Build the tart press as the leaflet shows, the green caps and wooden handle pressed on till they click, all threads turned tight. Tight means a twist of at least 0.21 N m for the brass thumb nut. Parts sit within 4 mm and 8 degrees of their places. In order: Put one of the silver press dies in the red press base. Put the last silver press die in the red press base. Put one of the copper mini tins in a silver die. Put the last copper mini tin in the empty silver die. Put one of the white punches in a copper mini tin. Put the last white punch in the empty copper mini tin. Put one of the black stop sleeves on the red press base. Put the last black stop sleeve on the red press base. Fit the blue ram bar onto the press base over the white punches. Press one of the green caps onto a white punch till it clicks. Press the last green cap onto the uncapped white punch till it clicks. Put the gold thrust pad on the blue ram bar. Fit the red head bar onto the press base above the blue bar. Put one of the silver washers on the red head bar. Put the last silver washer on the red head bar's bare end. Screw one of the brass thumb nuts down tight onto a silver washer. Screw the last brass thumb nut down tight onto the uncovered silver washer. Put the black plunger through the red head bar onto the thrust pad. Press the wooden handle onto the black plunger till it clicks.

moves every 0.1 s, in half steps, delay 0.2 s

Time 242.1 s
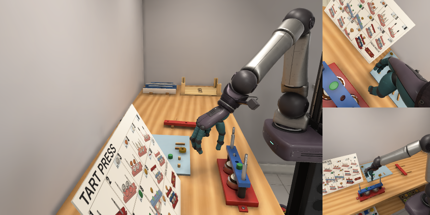C519 R540597432501600500403501474051t515514625i524579625m507579626r490540566l478539559e626500488

R399530591501456502500e398536583
R412534581499460503500e402542588
R428540568499466503500
R452542547499476503500
R473542528
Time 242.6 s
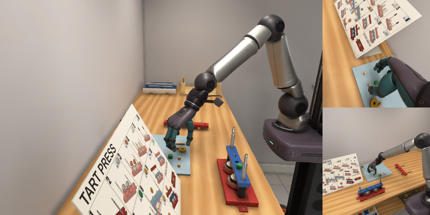C519 R519604449501600501416501445051t515514625i524579625m507579626r490540566l478539559e607505502

R489530515
R497516508
hold
hold
hold
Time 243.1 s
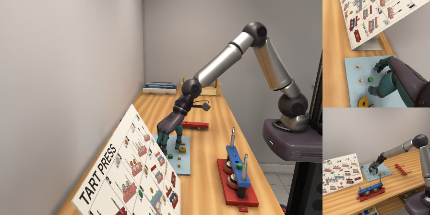C519 R512611456500600500423500437051t515514625i524579625m507579626r490540566l478539559e597511510

R503512501t500511500i500489500m500489500
R503526501500498500500t500513500i500488500m500487500
R503534501t500512500i500488500m500487500
R503532501t500512500i500487500m500487500
R503520501t500511500i500492500m500494500
Rt500504499i500493499m500494499
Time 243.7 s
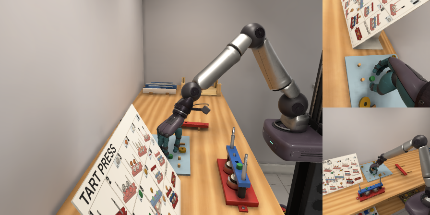C519 R512616456500600500423500436024t515527625i524566626m507566626r490540566l478539559e595513510

Ri500498499
Rt501504498i499496499m500495498r500500499
Rt501510497i499496499m499495498r500500497l501500497
hold
R503488501r500500497
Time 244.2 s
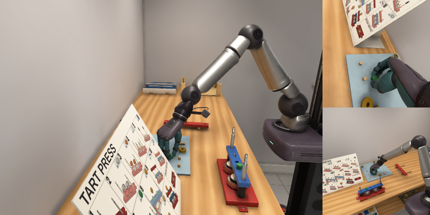C519 R512618456500600500423500436012t515532624i524559625m507559625r490540566l478539559e594513510

R503466501r500500497l501500498
R507440497r500500497l501500498
R517414493
R533400486r500500497l500500498
R554394478500502500500
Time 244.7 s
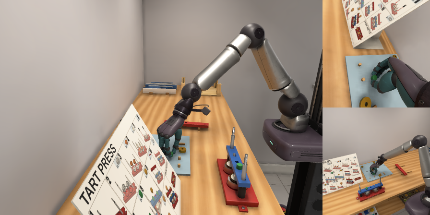C519 R512614455500600500423500436011t515533624i524559625m506558625r490540561l480539555e596512510

R573400468
R592410460t500508498r499501498l500501498
R604426453499502498500
R613442449
R619456447499502498500r500501499l500501499
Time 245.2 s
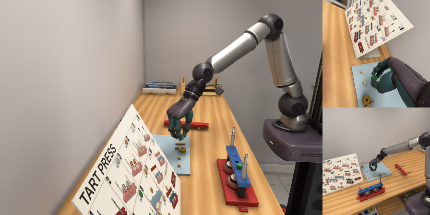C519 R525592449500600500423500437011t515533624i524559625m506559625r490541558l479540552e617501506

R623468446500502500500
R621480446
R619492447500502500500i499496499r500501499l500501500
R605508455500502500500
R586524463
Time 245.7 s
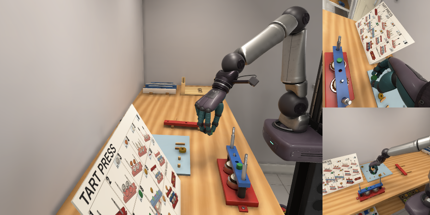C519 R547585439500600500422500438011t515533624i524559625m506559625r490541557l478541551e634497504

R561536475
R539540484
R521534494
R510522498
hold
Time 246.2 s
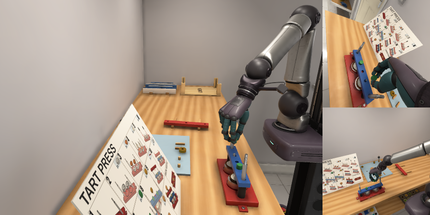C519 R563589432500600500421500439011t515533624i524559626m506559625r490542556l478542551e641496503

hold
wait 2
R501500502
R499504503
R498510501
R499514503
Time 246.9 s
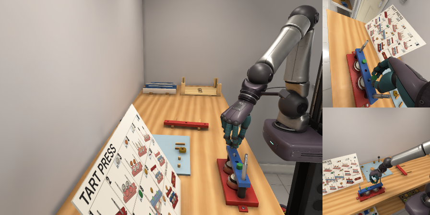C519 R564592431500600500421500439011t515533624i524559626m506559625r490542556l478542551e640496503

R501514502
R503514501
R503514501
R501514502
R501512502
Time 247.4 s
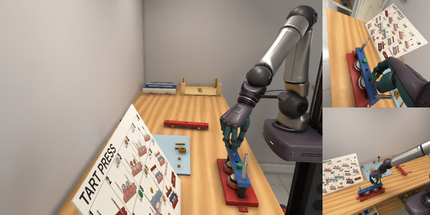C519 R564595431500600500421500438011t515533624i524559626m506559625r490542556l478542551e638496503

R501512502
R501514502
R501514502
R501514502
R503512501
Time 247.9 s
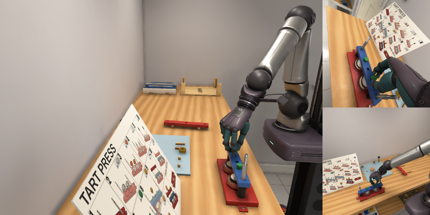C519 R564598431500600500421500439011t515533624i524559626m506559625r490542556l478542551e636497502

Rt499508498i499495498m501497499r500501500
hold
hold
hold
hold
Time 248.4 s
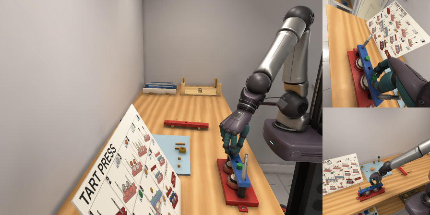C519 R564600431500600500421500438011t514533624i524558625m507559626r490543556l478542551e635497501

hold
R500500504t502508498i499497499m499496498
hold
hold
hold
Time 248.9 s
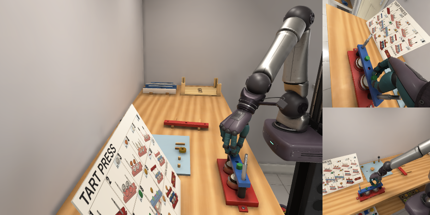C519 R564600431500600500421500438011t514533624i523558625m506559625r490543556l478542551e635497501

R502498504t501505499i500498499m500498499
R502496504t500501500i500499500m500499500
R501492502t500498500i500502500m500502500
R501488502t500496500i500504500m500504500
R503486501
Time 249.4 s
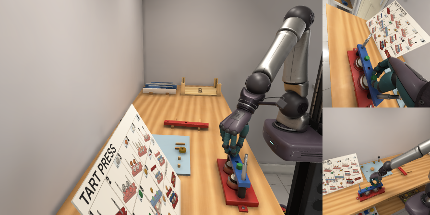C519 R564600431500600500421500439013t514532624i524560625m506560626r490543556l478542551e635497501

R503484503i500503500m500504500
R503482501i500502500r500498504l500500503
R503480501498502501500r500499503l501498505
R503484501i500501500r500498507l501497504
Rt501500500l500498504
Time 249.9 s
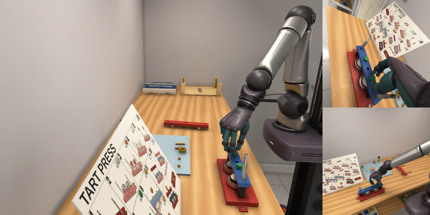C519 R564597431500600500421500439021t514529624i524564625m506565625r490542559l478541554e637496502

R501494502500500500500r500500504l500499504
Rr500500502l500500503
Rr500500502
hold
R501500502t500505500i500496500m500495500
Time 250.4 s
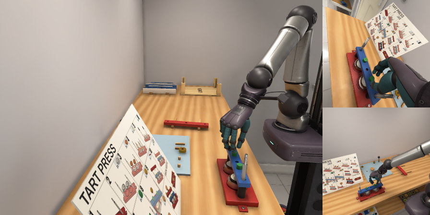C519 R564596431500600500421500439021t515529624i524565625m506565625r490540566l478539559e638496502

R501502502
Ri500496500m500495500
R501504502t500504500i500495500m500495500
Rt500504500m500495500
R502504504t500504500i500495500m500495500
R503508503t500504500i500495500m500495500
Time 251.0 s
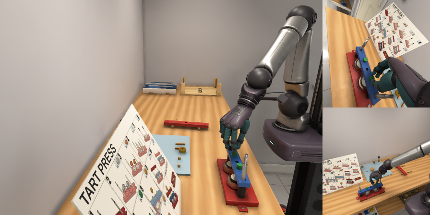C519 R564596431500600500421500439009t515535624i524558625m506558626r490541566l478539559e638496502

R503516503t500504500i500495500m500495500
R503522501t500504500i500495500
R503530501t500504500
R503532503t500505498i499498499m500500501
R504534505t501511496i499496498m500498499r500500498l501500498
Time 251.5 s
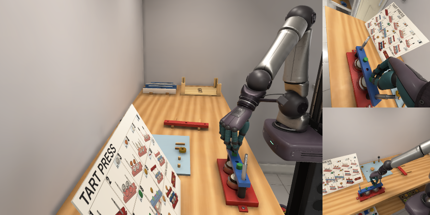C519 R564598431499600499421499439000t515539625i524551626m506549624r490541566l478539559e637496502

Rt501513495i498494498m500496499r500500497
R503530507l501501497
R502522506r500500497
R502510506r500500497l500500498
R503500507l500500498
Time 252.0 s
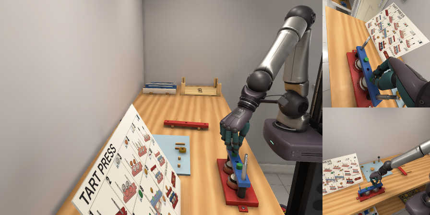C519 R564598431499600499421499439000t514540624i523550625m506547623r490541563l479540557e635497501

R502488506r500500497l500500498
R502484506
Rr500501497l500501498
Rt501510497i499496498m499498499l500501498
R501494502t501511496m499497498r499501498l500501498
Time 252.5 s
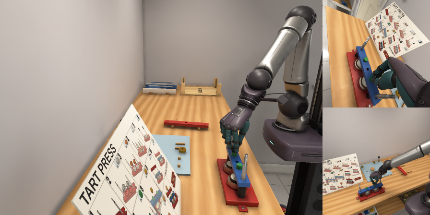C519 R564597431500600500421500439000t515541624i523549625m506548624r491540559l479540554e637497502

Ri499495498r499501499
Ri499495498r499501499l500501499
Rr500501499
Rr500501499
R501488502t501506498i499499499m501500500r500501500
R501466502t500490501i502513502m501515502r500498502l500500502
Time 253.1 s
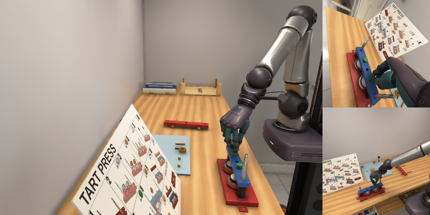C519 R564596431500600500421500439000t515542624i524550625m505548624r490542556l478542551e638496502

R499438503t500473501i501529501m501528502r500498505l501497505
R496412506500502500500t499467501i501527501m500531501r500498509l501497507
R478402515500504500500i499523499m500523500
R449406529500510500500l500500504
R420432543500516500500r500500502
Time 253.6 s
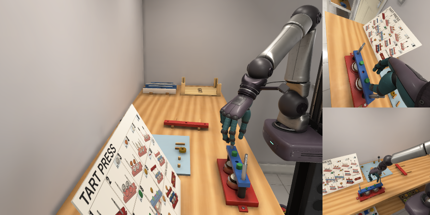C519 R563586432500600500420500440048t515515625i525577627m507578626r490540563l479539557e642496504

R397472555499522498500
R385506562500524500500
R380526566500526500500
R380532566500526500500
R380536566500526500500
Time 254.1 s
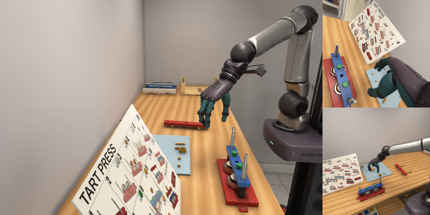C519 R545577441500600500413500450063t515508625i524586626m507585626r490540566l478539560e639496504

R379536564501526502500
R379536564501524502500
R379536564501524502500
R382536565501524502500
R382536565499526503500
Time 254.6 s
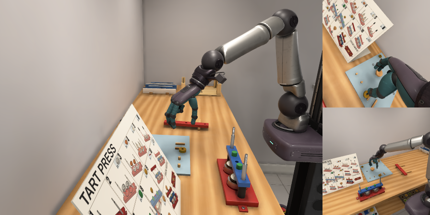C519 R518585455501600500405501468063t515508625i524586626m507585626r490540566l478539560e617501502

R382536565499526503500
R382536565501526502500
R381536564500526500500
R381536564501526502500
R381536564501524502500
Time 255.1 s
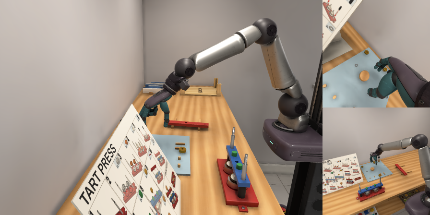C519 R495592467501600500401501484063t515508625i524586626m507585626r490540566l478539560e603508500

R384538565501524502500
R387538561501524502500
R399542554499522503500
R415544545499518503500
R439544536501514502500
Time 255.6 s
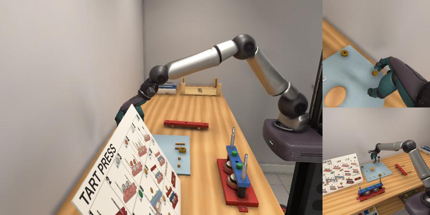C519 R471600479501600500400501501063t515508625i524586626m507585626r490540566l478539560e584522499

R460542525
R480532515
R491520506500502500500
R499508503
hold
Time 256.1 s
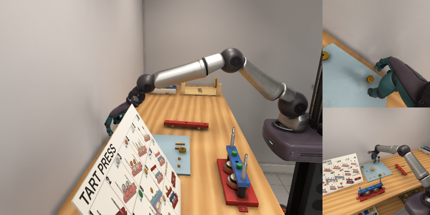C519 R460609485500600500400500509063t515508625i524586626m507585626r490540566l478539560e573535498

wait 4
R503496501
hold
hold
hold
R503512501t500506500i500496500m500494500
R501524502t500512500i500490500m500488500
R502534504i500490500m500487500
